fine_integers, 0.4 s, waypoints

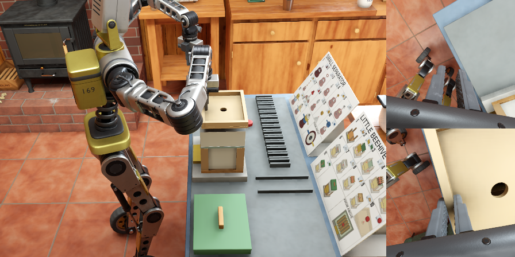R 311 -246 1097, 0 -1 -100, 94 -34 0, 11. L 401 160 1053, 0 0 -100, 50 -86 0, 18. Base. Camera -65 -1314 1877, 24 75 -61, 95 -32 -4
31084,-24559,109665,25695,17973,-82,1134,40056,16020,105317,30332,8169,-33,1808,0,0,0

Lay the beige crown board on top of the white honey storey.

30832,-23575,109465,25691,18018,-35,0,40026,15994,105322,30334,8172,-36,1808,0,5,0
